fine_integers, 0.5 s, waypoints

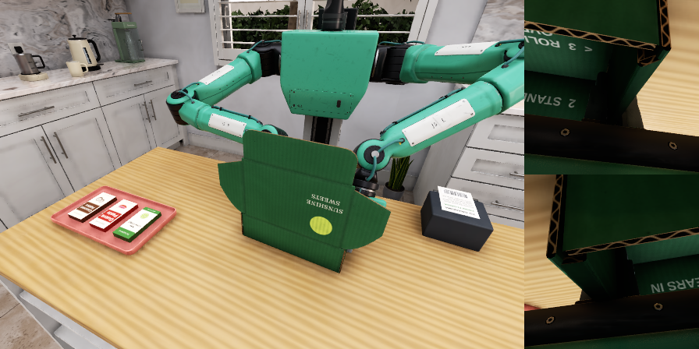R 645 -71 23, 51 -6 -86, 13 99 1, 9. L 677 167 36, 53 -6 -85, 13 99 1, 9. Base. Camera 1108 124 471, -79 -29 -53, -35 94 0
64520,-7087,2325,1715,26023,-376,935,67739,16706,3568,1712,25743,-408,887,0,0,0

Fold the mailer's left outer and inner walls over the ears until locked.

64536,-7133,1417,1734,25708,-481,696,67764,16484,972,1698,25797,-421,714,5,5,0
